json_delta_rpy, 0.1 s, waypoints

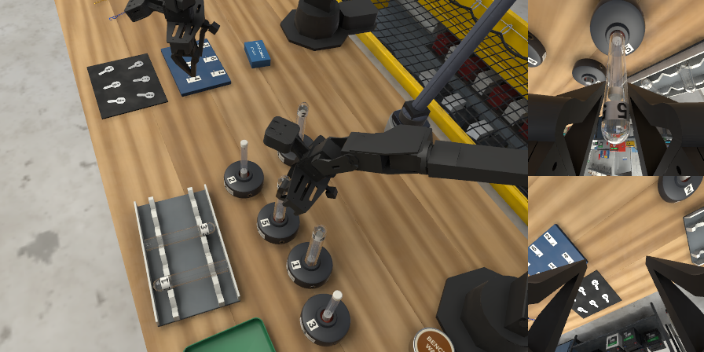R 485 -157 203, -3 1 -100, 39 92 0, 66. L 390 160 134, 38 -34 -86, 67 74 1, 22. Camera 575 558 782, -20 -55 -81, -96 29 4

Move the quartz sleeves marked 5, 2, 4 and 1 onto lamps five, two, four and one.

{"right": {"position": {"x": -0.1, "y": 0.0, "z": -0.2}, "rotation": {"roll": 0.3, "pitch": -0.3, "yaw": 0.3}}, "left": {"position": {"x": -1.9, "y": 0.5, "z": -6.0}, "rotation": {"roll": 0.1, "pitch": 0.9, "yaw": 0.0}, "grip": 0.28}}
